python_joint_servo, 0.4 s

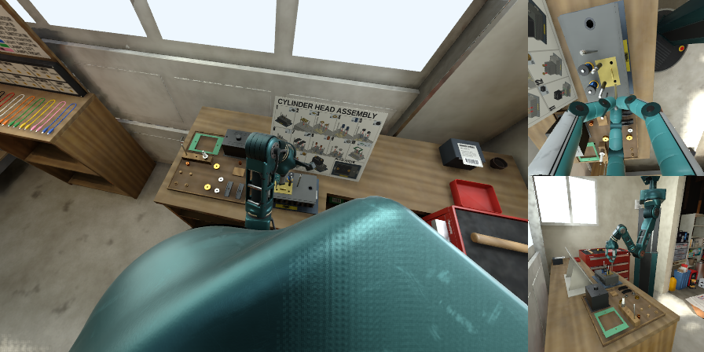R joints 45 15 128 -28 -109 -153, 304 -287 1043, 1 0 -100, -2 100 0, 1, tips 0 -9 152, 8 4 153, -8 5 152. Torso joints 773. Base. Head -39 61. Camera 81 -41 1649, 37 -30 -88, -63 -77 0
arm.servo_j([0.777, 0.263, 2.228, -0.490, -1.906, -2.671])
arm.gripper.move(0.001)
arm.move_thumb(0.000, -0.009, 0.152)
arm.move_index(0.008, 0.004, 0.153)
arm.move_middle(-0.008, 0.005, 0.152)
torso.move(0.773)
base.move(0.000, 0.000, 0.000)
head.move(-0.687, 1.070)

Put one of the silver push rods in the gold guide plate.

arm.servo_j([0.764, 0.242, 2.174, -0.506, -1.851, -2.649])
arm.gripper.move(0.000)
arm.move_thumb(0.000, -0.002, 0.149)
arm.move_index(-0.001, -0.001, 0.148)
arm.move_middle(0.001, 0.000, 0.147)
